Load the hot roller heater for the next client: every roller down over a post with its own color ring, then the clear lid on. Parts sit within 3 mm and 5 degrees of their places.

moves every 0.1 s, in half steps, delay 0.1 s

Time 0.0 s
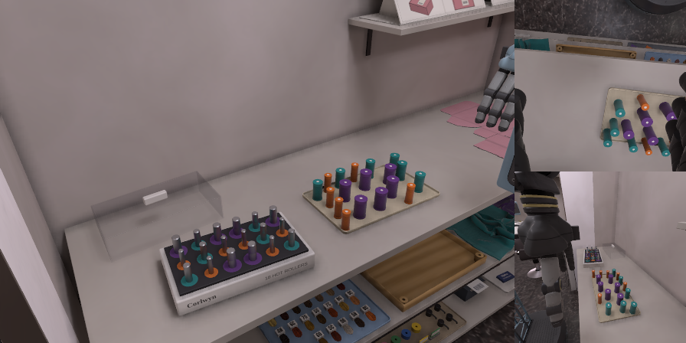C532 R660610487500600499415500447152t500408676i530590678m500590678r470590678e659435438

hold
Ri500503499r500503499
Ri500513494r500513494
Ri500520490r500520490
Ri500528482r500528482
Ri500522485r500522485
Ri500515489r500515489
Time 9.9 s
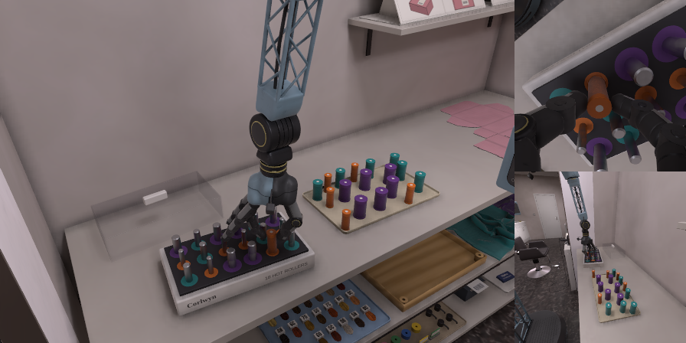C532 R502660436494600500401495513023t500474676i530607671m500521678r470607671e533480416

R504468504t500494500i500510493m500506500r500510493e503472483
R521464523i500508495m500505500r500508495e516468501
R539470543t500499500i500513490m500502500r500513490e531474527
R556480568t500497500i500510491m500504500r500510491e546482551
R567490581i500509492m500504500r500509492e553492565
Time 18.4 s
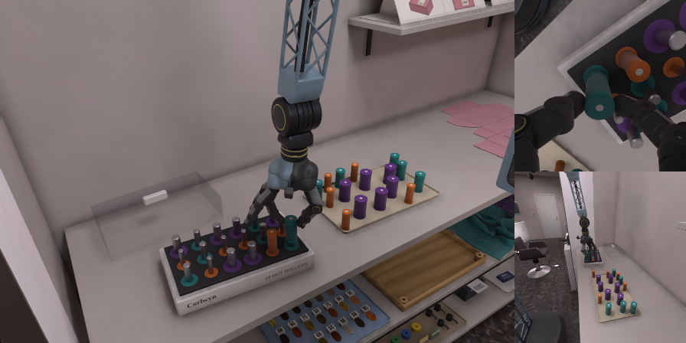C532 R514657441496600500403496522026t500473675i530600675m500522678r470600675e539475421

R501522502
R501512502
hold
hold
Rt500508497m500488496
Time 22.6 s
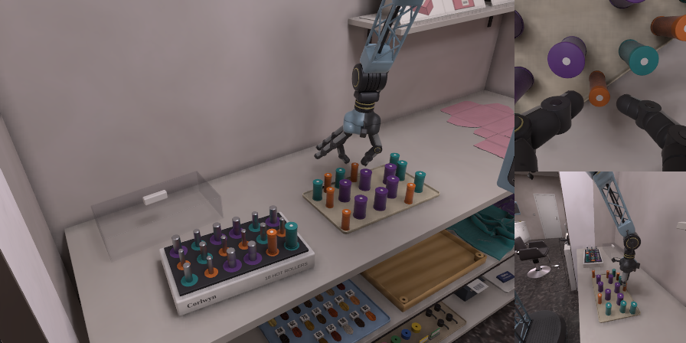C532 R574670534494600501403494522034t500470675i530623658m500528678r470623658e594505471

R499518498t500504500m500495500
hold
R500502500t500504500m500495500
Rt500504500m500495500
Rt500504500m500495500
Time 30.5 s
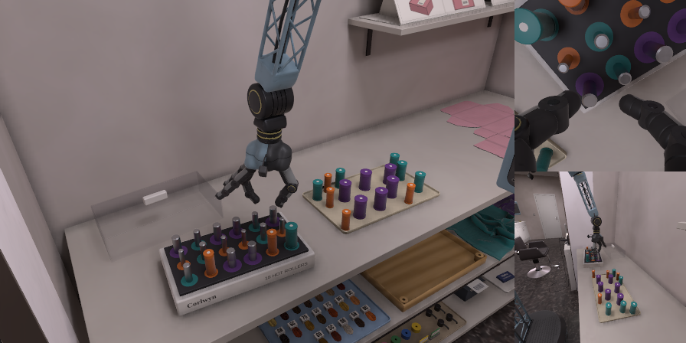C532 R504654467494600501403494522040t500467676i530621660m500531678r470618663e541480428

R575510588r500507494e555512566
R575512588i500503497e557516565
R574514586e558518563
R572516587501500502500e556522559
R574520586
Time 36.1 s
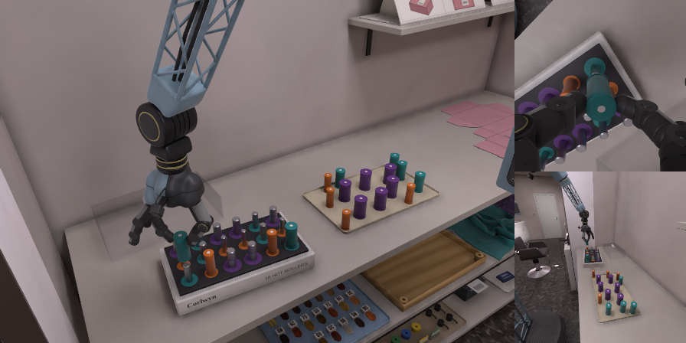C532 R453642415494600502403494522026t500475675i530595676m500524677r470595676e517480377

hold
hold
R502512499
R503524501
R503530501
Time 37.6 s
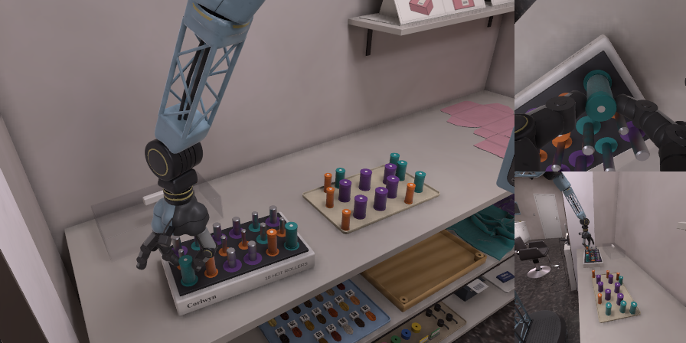C532 R453660415494600502403494522026t500475675i530595676m500524677r470595676e513495381

Rt500509497m500488496
R501502502t500503499m500496499
Rt500499500m500501500
R500500500
Rt500499500
R500496500t500499500m500501500
R501482502t500497500m500503500
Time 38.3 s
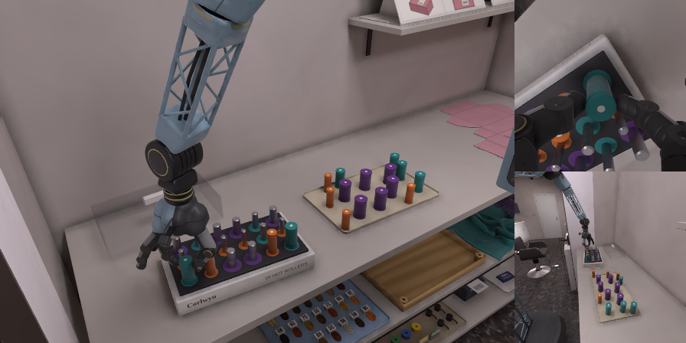C532 R453660415494600502403493522030t500473676i530595676m500526678r470595676e513494381

R504466503t500494500i500510495m500506500r500510495
R519454515i500517491m500505500r500519489
R538452530t500498500i500517490m500501500r500520488
R559462551t500496500i500515490m500503500r500518488
R576476563t500496500i500511492m500503500r500512491
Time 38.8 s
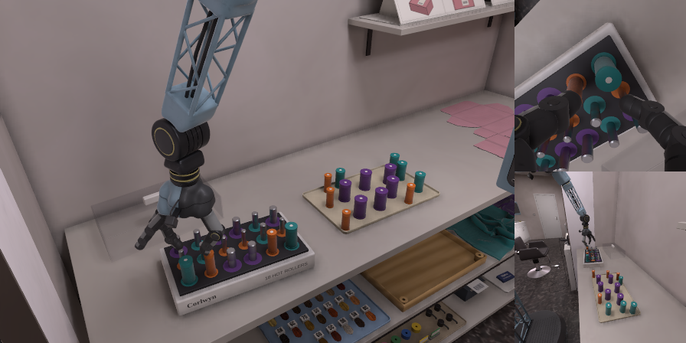C532 R460650421493600502403493522040t500467676i530613666m500531678r470616664e518483386

R584488570i500511491r500508494e534466564
R584494570r500505496e535474565
R581496569i500504496e538478568
R584500570i500504496e539484570
R583502572i500505496e542486571
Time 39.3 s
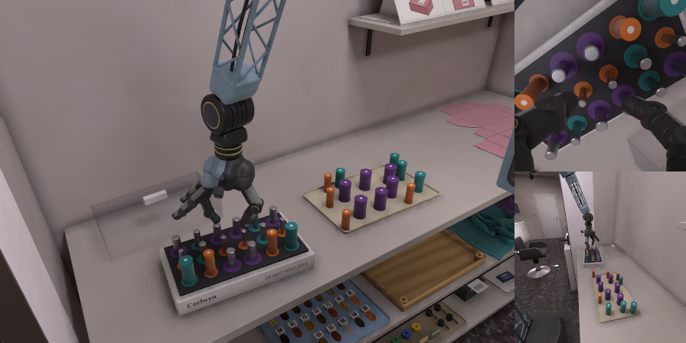C532 R482648440493600502403493522046t500464676i530621661m500534678r470625657e528476404

R582504571i500503497e545490572
R582506571i500504496e547494571
R584508570i500501499e550494569
R584508570i500501499e552498568
R584510570
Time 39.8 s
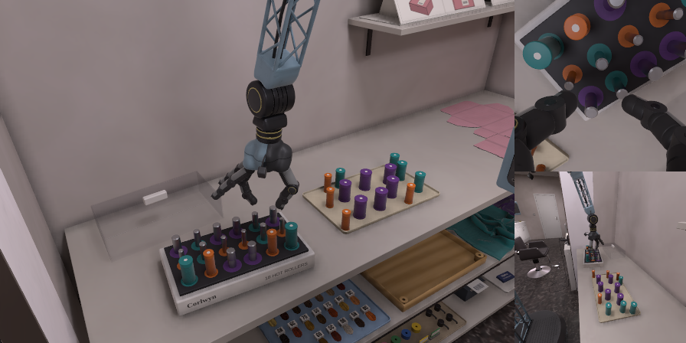C532 R504650459493600501403493522046t500464676i530625657m500534678r470625657e541474423

R584510570
R581512569
R581512569
R581514569
R582516571
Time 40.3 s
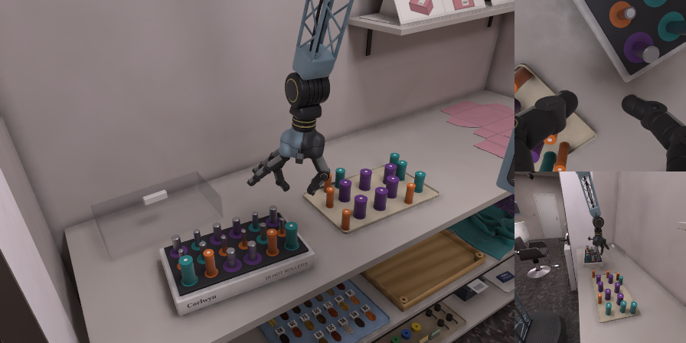C532 R526653477494600501403494522046t500464676i530624657m500534678r470625657e557476441

R584518570
R583518568
R582520566
R581524569
R579526568e555530542
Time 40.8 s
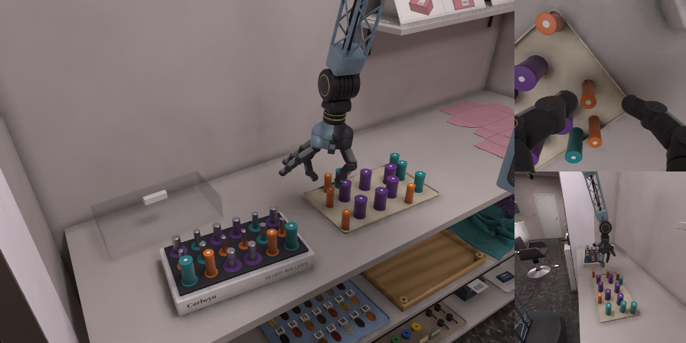C532 R548658496494600501403494522046t500464676i530624657m500534678r470625657e575482456

R569528557e547530535
R554528545
R538524532
R523520520502502499500
R509510509
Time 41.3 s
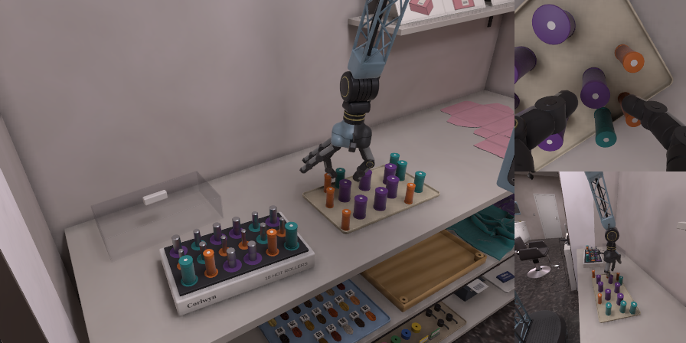C532 R561665507494600501403494522046t500464676i530624657m500534678r470625657e584490463

R503504501
hold
hold
R500516500
R499532498
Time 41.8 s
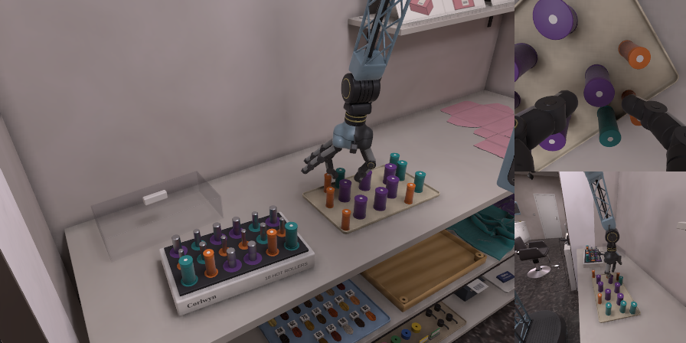C532 R561667507494600501403494523046t500464676i530625657m500534678r470625657e584491464

R500536500
R500528500t500502500m500499500
R500516500t500505500m500496500
R500506500
R500504500t500505500m500496500
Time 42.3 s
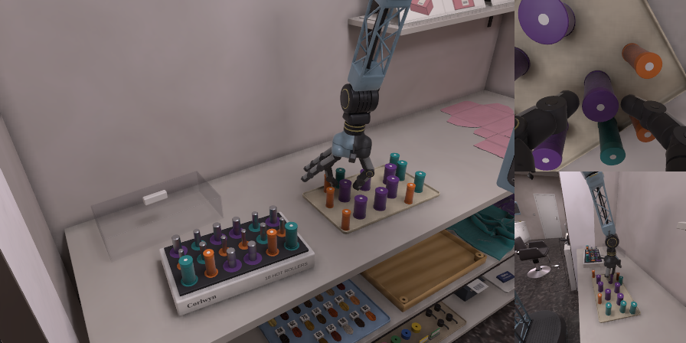C532 R561673507494600501403494523040t500467676i530624657m500531678r470625657e583497465

Rt500505500m500496500
Rt500505500m500496500
R500496500t500500501m500496500
R500484500t500503499i500499501m500495499r500499501
R500468500t500507497i500493506m500488496r500496504
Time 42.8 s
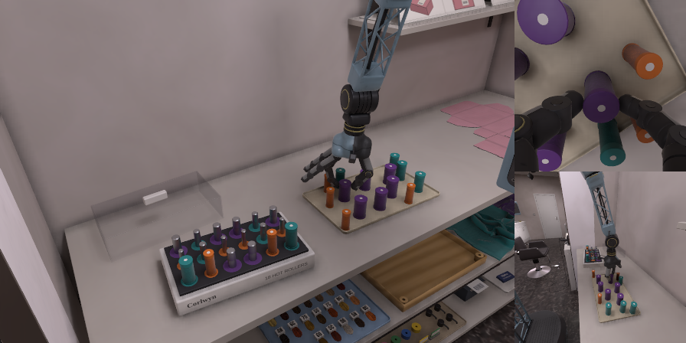C532 R561673507494600501403494523035t500470676i530624657m500528678r470625657e583496465

R498446496t500512496m500483494r500492507
R493428490i500492506r500491507
R475420472t500512497i500492506m500483495r500492506
R455422451i500492506r500492506
R436434434t500511497i500492505r500492505
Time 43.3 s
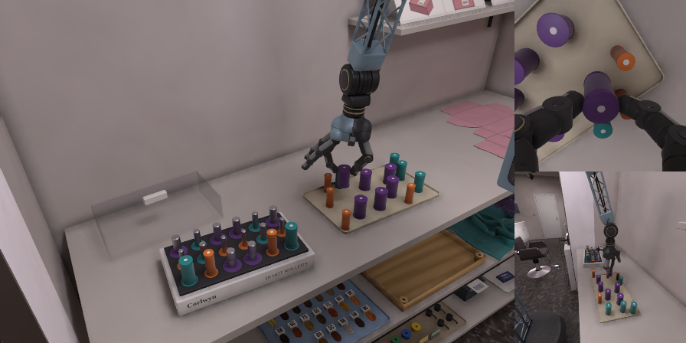C532 R556655502493600502403493523032t500472675i530613666m500527678r470613666e581479458

R428448424i500492505r500492505
R425462421i500492505r500493504
R424468419i500492505r500492504
R423474418i500492505r500493504
R421478419i500493503r500493504e437476437
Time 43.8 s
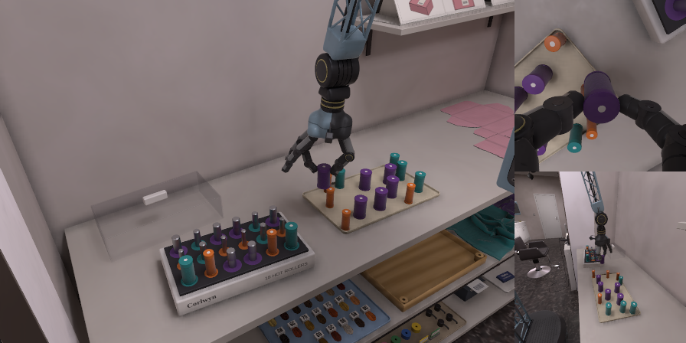C532 R537644481494600502403494523032t500472675i530601674m500527678r470601673e565467443

R420482417r500494503e436482436
R420484417e438484435
R422488416i500498501e437490433
R424492415e441492431
R422494416e442496428
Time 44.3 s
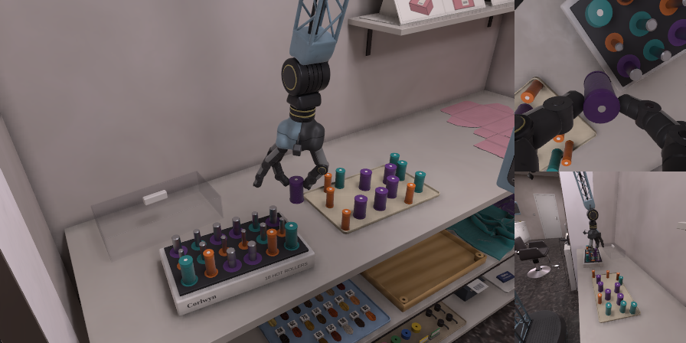C532 R516640458494600502403494523032t500472675i530596676m500527678r470596676e549463425

R420494417e444498428
R420498417e445502427
R424502419e448508428
R433506428e454512436
R446508442e463512449
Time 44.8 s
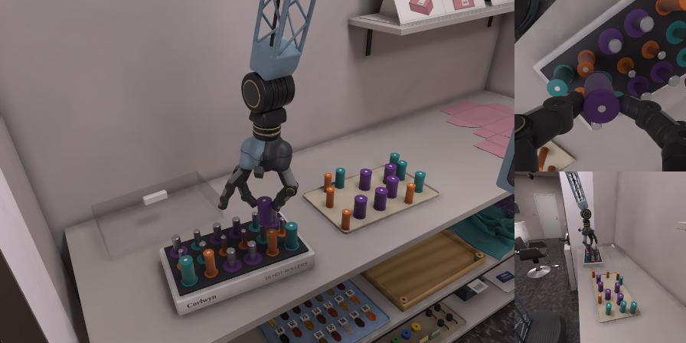C532 R495640437494600502403494523032t500472675i530595676m500527678r470596676e534464405

R465510462e475512468
R479510477e487510482
R490504489e495506494
R496500497e499500498
Re501500502
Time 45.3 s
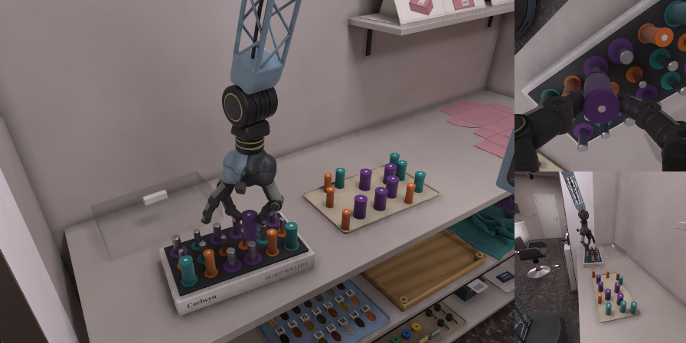C532 R490642431494600502403494523032t500472675i530595676m500527678r470596676e530466400

hold
R500502500
R503512501499500503500
R503524501500500504500
R504528503500500504500
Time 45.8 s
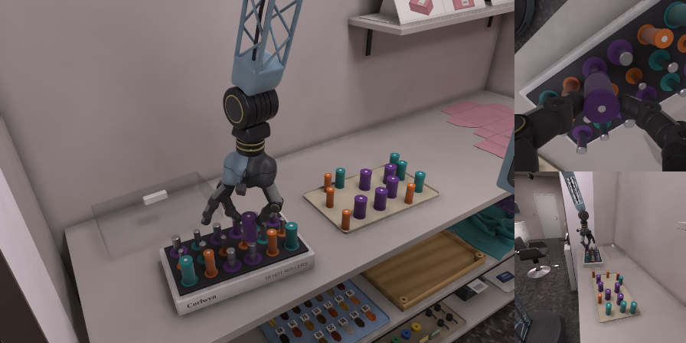C532 R490645431493600502403492523032t500472675i530595676m500527678r470596676e531468402

R500528500
R500532500
R500542500
R501546502
R501542502
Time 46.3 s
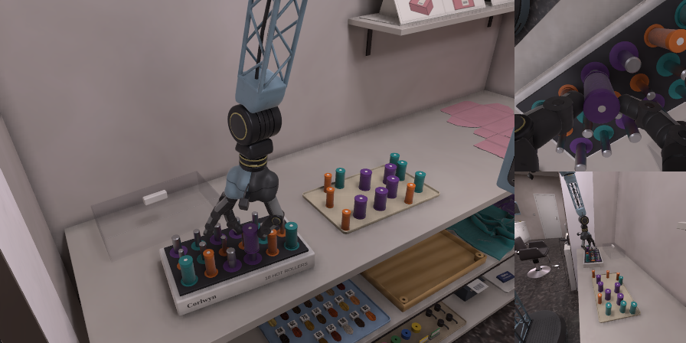C532 R490655431492600501403492523032t500472675i530595676m500527678r470596676e529477407

R500532500
R500522500
R500512500
hold
hold
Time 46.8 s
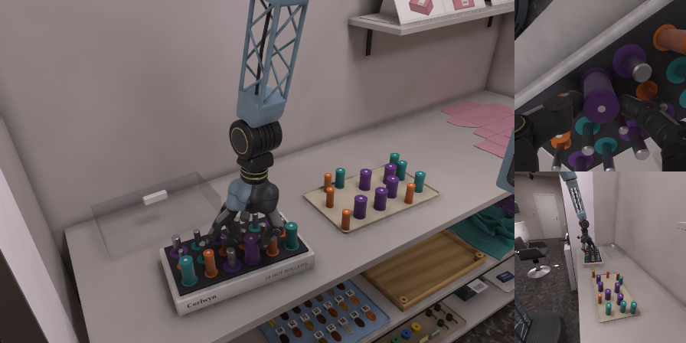C532 R490660431492600501403491523032t500472675i530595676m500527678r470596676e528481408

Rt500508498m500487496r500499500
R500502500t500503499m500495499
Rt500499500m500501500r500501500
R501500502r500501500
R501498502t500499500m500501500
R500496500t500499500
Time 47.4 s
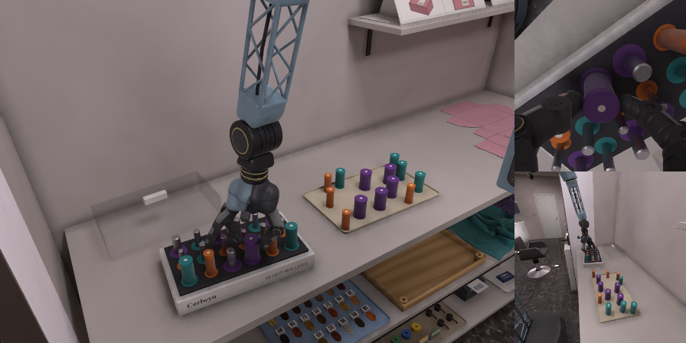C532 R490660431492600502403491523036t500470676i530595676m500529678r470596676e528481408

R500482500t500497500m500503500
R502466504t500494500i500510495m500506500r500509495
R513452513t500493500i500519490m500505500r500517490
R528450529t500502500i500528481m500498500r500528481
R546460551t500502500m500497500r500521485
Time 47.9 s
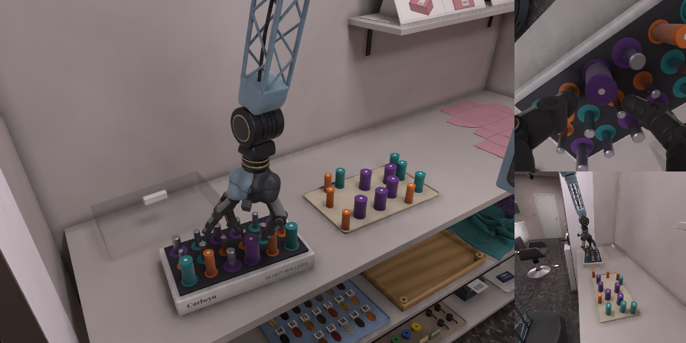C532 R493651434491600502403491522046t500465676i530614666m500534678r470612667e532473409

R562476570499500498500t500507499i500509492m500491498r500510493
R566490579t500501500i500507494m500499500r500505496
R569498580m500499500r500502498e544498561
R569504580t500504499i500504496m500494499r500499500e544506561
R568508578t500501500i500503497m500500501r500501499e547508562
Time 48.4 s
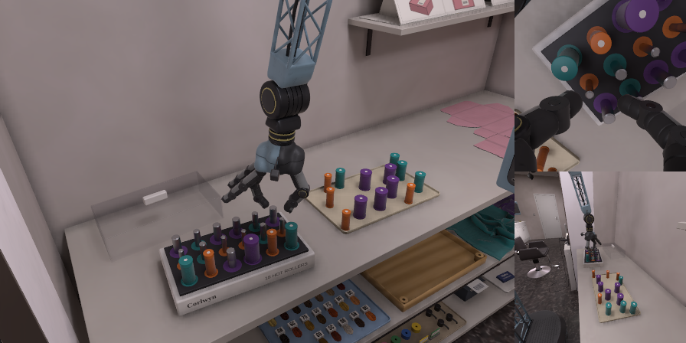C532 R510648454492600501403492522036t500469675i530623658m500528677r470623658e544470425

R568512578t500502500i500501499m500497500r500501499e549514563
R568516578t500506499i500496503m500492498r500496503e551516562
R567518576501500497500t500500501i500501499m500501500r500501500e550522560
R565520577e551522557
R565522577e550526555
